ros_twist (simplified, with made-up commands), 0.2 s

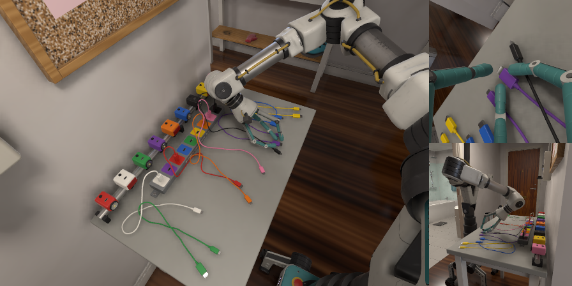R 355 -351 24, -72 -12 -68, 67 11 -73, 23, tips 0 -18 200, 16 9 199, -15 9 200. Base. Camera 277 201 681, 32 -53 -79, -88 -47 -4

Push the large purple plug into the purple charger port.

twist: {linear: {x: 0.001, y: 0.001, z: -0.021}, angular: {x: 0.00, y: 0.00, z: 0.00}}
gripper: {position: 0.024}
thumb: {thumb_x: 0.000, thumb_y: 0.000, thumb_z: 0.000}
index: {index_x: 0.000, index_y: 0.000, index_z: 0.000}
middle: {middle_x: 0.000, middle_y: 0.000, middle_z: 0.000}
cmd_vel: {linear: {x: 0.000, y: 0.000}, angular: {z: 0.00}}
